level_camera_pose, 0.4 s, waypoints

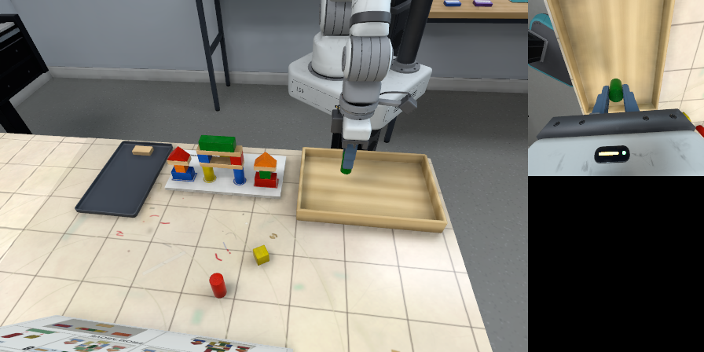R 160 473 518, 0 100 0, -15 0 -99, 23. Base. Camera 566, -3 71 71, 100 4 0
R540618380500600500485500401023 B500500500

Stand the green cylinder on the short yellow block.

R503609393500600501485501401000
